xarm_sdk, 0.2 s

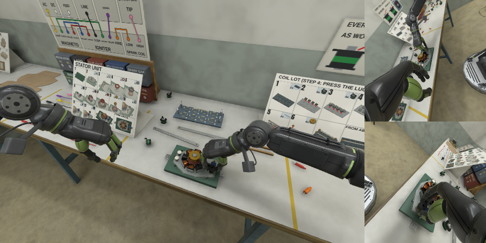R 457 -65 857, 1 1 -100, 18 98 1, 16, tips 15 26 124, 24 59 125, 7 55 125, -10 43 56, -22 41 51. L 361 253 1005, -1 1 -100, -36 93 1, 24, tips 15 -27 124, 24 -66 125, 6 -66 126, -10 -41 66, -21 -39 60. Base. Head 6 41. Camera 107 9 1382, 75 7 -66, 10 -100 0
right.set_servo_cartesian([456.6, -64.6, 857.4, 179.4, 0.6, 169.9])
right.set_gripper_position(142)
right.move_thumb(15.4, 26.2, 123.9)
right.move_index(23.5, 59.1, 125.3)
right.move_middle(7.1, 55.3, 124.6)
right.move_ring(-10.2, 42.8, 56.1)
right.move_little(-21.9, 41.4, 51.0)
left.set_servo_cartesian([360.5, 253.4, 1005.1, 179.4, -0.4, -158.9])
left.set_gripper_position(209)
left.move_thumb(14.9, -27.4, 124.3)
left.move_index(23.9, -66.4, 125.1)
left.move_middle(6.0, -65.7, 125.6)
left.move_ring(-10.0, -40.6, 66.1)
left.move_little(-21.2, -39.0, 59.7)
base.move(0.0, 0.0, 0.0)
head.move(5.6, 41.2)

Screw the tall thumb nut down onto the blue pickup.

right.set_servo_cartesian([454.9, -63.8, 856.5, 179.4, 0.5, 176.2])
right.set_gripper_position(22)
right.move_thumb(16.4, 30.2, 122.9)
right.move_index(23.1, 57.5, 124.3)
right.move_middle(7.0, 54.2, 123.6)
right.move_ring(-10.6, 42.3, 55.6)
right.move_little(-21.3, 40.7, 51.1)
left.set_servo_cartesian([360.2, 253.3, 1005.2, 179.3, -0.4, -158.9])
left.set_gripper_position(211)
left.move_thumb(14.7, -26.9, 124.3)
left.move_ring(-10.0, -40.7, 65.2)
left.move_little(-20.9, -38.9, 59.7)
base.move(0.0, 0.1, 0.0)
head.move(5.8, 41.2)
